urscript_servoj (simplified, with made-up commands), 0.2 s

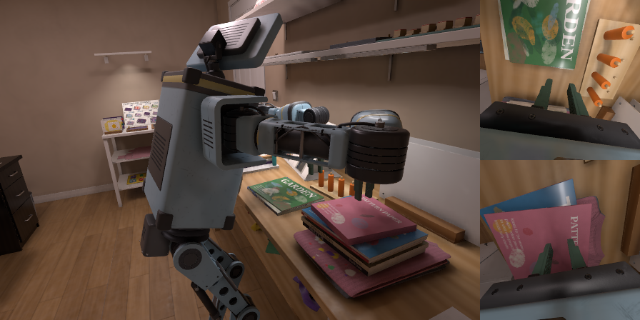R joints 105 76 -91 123 87 -87 -37, 383 -363 148, 0 0 -100, 100 -10 0, 30. L joints 99 -6 -84 83 79 -96 -10, 408 -119 148, 0 0 -100, 99 -13 0, 30. Torso joints 466. Base. Camera -267 -890 535, 40 86 -31, 89 -44 -7
right: servoj([1.8304, 1.3182, -1.5842, 2.1426, 1.5118, -1.5175, -0.6475])
right: rq_move(186)
left: servoj([1.7210, -0.1047, -1.4586, 1.4448, 1.3754, -1.6707, -0.1729])
left: rq_move(184)
set_torso([0.466])
set_base([0.000, 0.000, 0.0000])

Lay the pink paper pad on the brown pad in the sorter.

right: servoj([1.8308, 1.3152, -1.5841, 2.1421, 1.5121, -1.5193, -0.6452])
left: servoj([1.7206, -0.1017, -1.4580, 1.4476, 1.3752, -1.6697, -0.1732])
set_base([-0.008, -0.029, -0.0481])
